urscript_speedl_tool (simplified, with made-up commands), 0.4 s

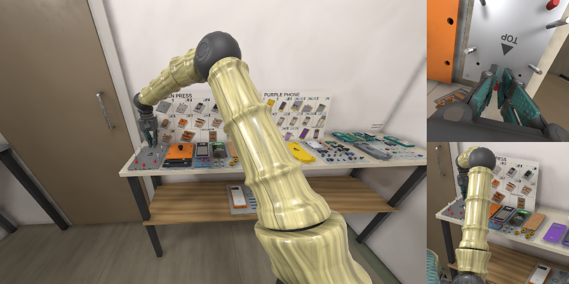R -339 386 700, 0 100 0, -100 0 -6, 11. Base. Head -35 28. Camera 432, 0 48 88, 100 0 0

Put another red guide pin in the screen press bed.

speedl(in_tool([0.000, 0.001, 0.010, 0.00, 0.00, 0.00]), a=5)
rq_move(239)
set_base([0.000, 0.000, 0.000])
set_head([0.00, 0.00])
